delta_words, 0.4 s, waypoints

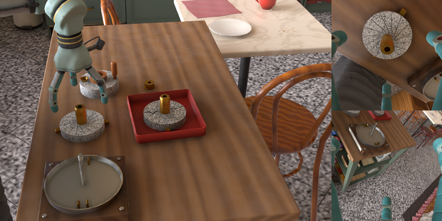R -353 462 409, 59 39 70, 77 -1 -64, 142, tips 0 -82 147, 71 41 147, -71 41 147. L -229 620 960, 0 100 0, 98 0 -22, 129, tips 0 73 147, 63 -36 147, -63 -36 147. Base. Camera 1589, 0 57 82, 100 0 0

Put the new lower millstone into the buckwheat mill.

R right 0 L right 2 down 89 tipaway 0 open 5t500502500i502498500m498498500 B500500500
